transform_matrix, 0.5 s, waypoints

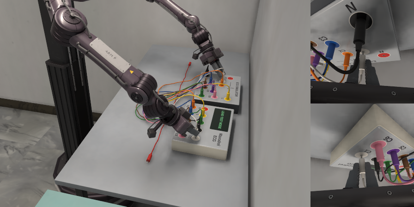R 638 -219 85, 46 55 -70, -77 64 0, 11. L 608 261 85, 66 -26 -70, 37 93 0, 11. Base. Camera 887 -1051 751, -37 76 -54, 90 43 0
right matrix: -0.442 -0.772 0.457 0.638 -0.539 0.635 0.553 -0.219 -0.717 -0.002 -0.697 0.085; gripper: 0.011
left matrix: -0.656 0.366 0.660 0.608 0.257 0.931 -0.260 0.261 -0.710 -0.001 -0.704 0.085; gripper: 0.011
base: 0.000 0.000 0.000

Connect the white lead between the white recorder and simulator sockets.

right matrix: -0.451 -0.773 0.447 0.636 -0.550 0.635 0.542 -0.221 -0.703 -0.002 -0.711 0.067; gripper: 0.000
left matrix: -0.664 0.366 0.652 0.606 0.260 0.931 -0.258 0.262 -0.701 -0.002 -0.713 0.066; gripper: 0.000
